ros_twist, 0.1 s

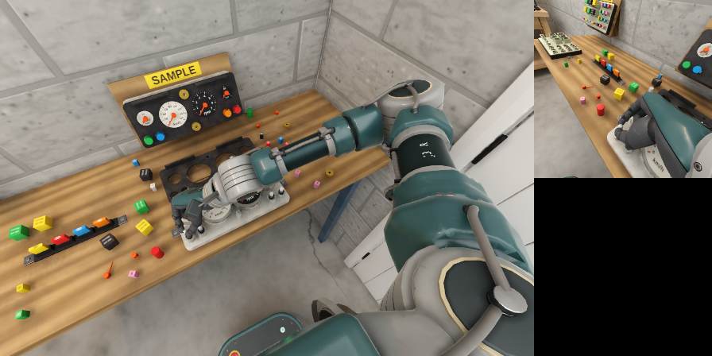R 398 48 67, -26 39 -88, 83 55 0, 0, tips 15 37 124, 16 57 125, 7 45 63, -10 43 56, -22 42 51. Base. Camera 118 -34 599, 52 -24 -82, -43 -90 0

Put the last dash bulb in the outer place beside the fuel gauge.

twist: {linear: {x: 0.001, y: -0.001, z: -0.023}, angular: {x: 0.00, y: 0.00, z: 0.00}}
gripper: {position: 0.000}
thumb: {thumb_x: 0.000, thumb_y: 0.000, thumb_z: 0.000}
index: {index_x: 0.000, index_y: 0.000, index_z: 0.000}
middle: {middle_x: 0.000, middle_y: 0.000, middle_z: 0.000}
ring: {ring_x: 0.000, ring_y: 0.000, ring_z: 0.000}
little: {little_x: 0.000, little_y: 0.000, little_z: 0.000}
cmd_vel: {linear: {x: 0.000, y: 0.000}, angular: {z: 0.00}}
